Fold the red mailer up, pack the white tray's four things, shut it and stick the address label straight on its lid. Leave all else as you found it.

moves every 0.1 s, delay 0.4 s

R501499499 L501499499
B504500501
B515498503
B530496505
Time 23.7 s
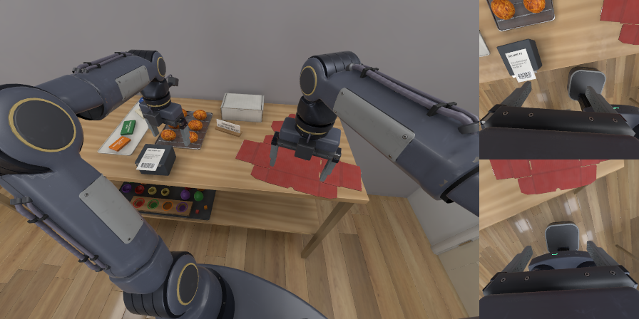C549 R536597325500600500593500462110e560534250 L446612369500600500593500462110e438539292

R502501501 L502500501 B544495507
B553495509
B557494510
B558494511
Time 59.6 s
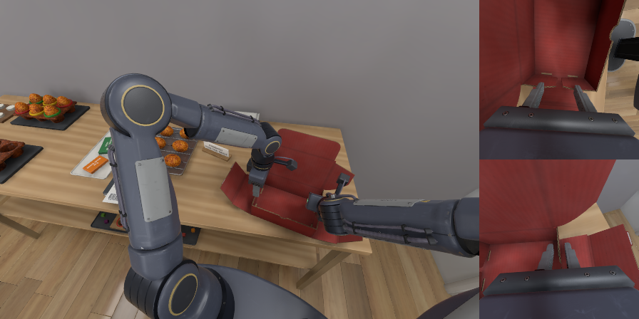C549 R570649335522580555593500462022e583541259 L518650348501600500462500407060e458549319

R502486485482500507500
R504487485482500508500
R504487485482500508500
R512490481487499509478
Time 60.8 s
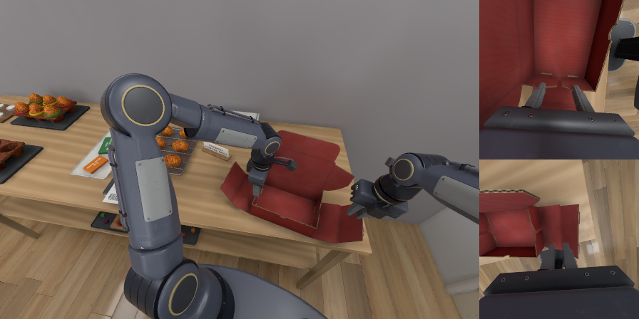C549 R588636312485598511591518463001e593541235 L518650348501600501462501408054e458549319

R502551497503499512500
R498540499503499510500
R498520499
hold
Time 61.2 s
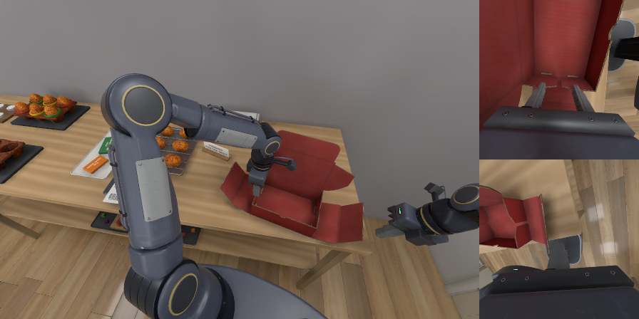C549 R599644303469594515587535464000e597543233 L518650348501600500462501408054e458549320

hold
hold
hold
hold
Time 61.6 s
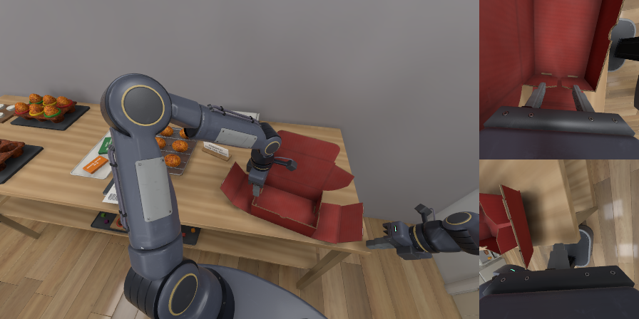C549 R599660302456588518581548467000e608551240 L518650348500600501462501408054e458548319

R499500500
hold
R499499500
R499499500
hold
R497500500500500501540
R487500502502501506540
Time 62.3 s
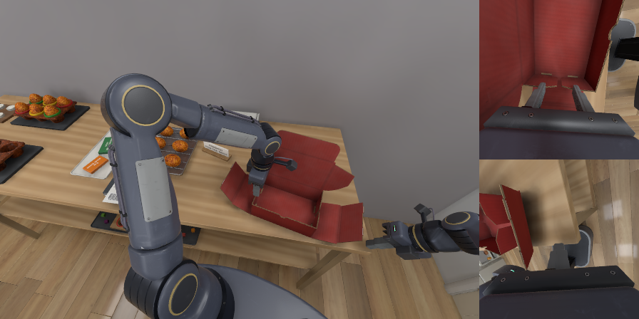C549 R599660302456588518582547467000e609551240 L518650348501600501462501408054e458548319

R475499504505502512540
R471494507506501515540e513511495
R470490510507500515540e514512496
R472491511506500514540
R473495511506500513540
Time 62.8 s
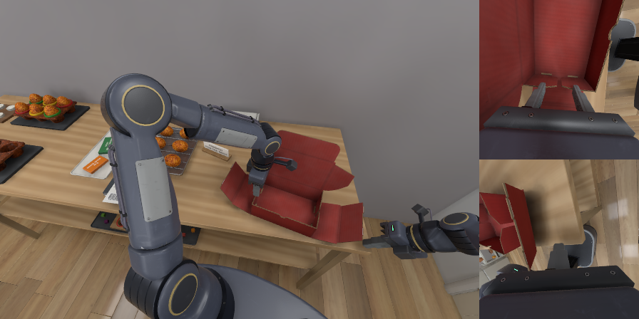C549 R594660303449583521577555467000e610553240 L518650348501600500462501408054e458548319

R474500510505500512533
R476504509504501510507
R477503509503500507500
R478500508502500504480
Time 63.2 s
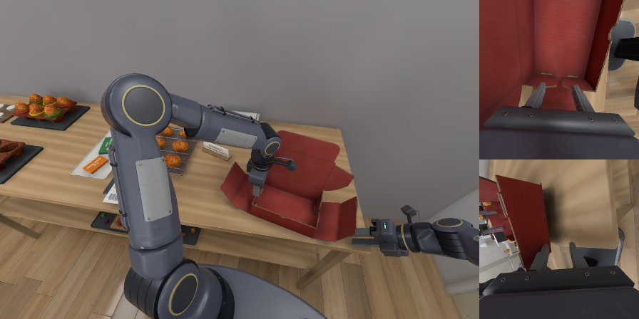C549 R583657308433569528563573473055e616558239 L518650348501600501462501408054e458549320

R480496508501500502500
R482491506500500501500
R482487506
R483484506499500497504
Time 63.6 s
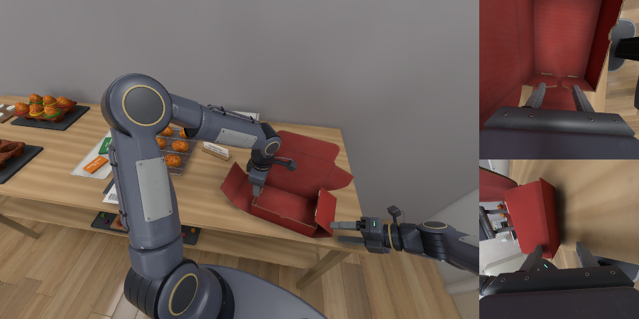C549 R574657311426559532554581477060e620563241 L518650348500600501462501408054e458549320

R482484507498500494500
R480486508497500492500
R481491508496500491500
R483495506496500490500
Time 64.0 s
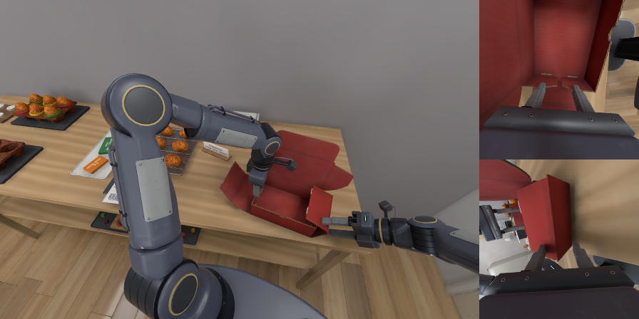C549 R568653314425557532552582477054e620562242 L518650348501600500462501408054e458549320

R489497504
R495498501499500498500
hold
hold
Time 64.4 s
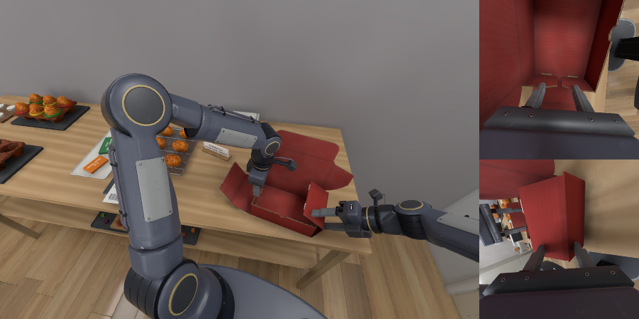C549 R559648318433569529563572473058e609553245 L518650348500600500462501408054e458549319

hold
hold
hold
hold
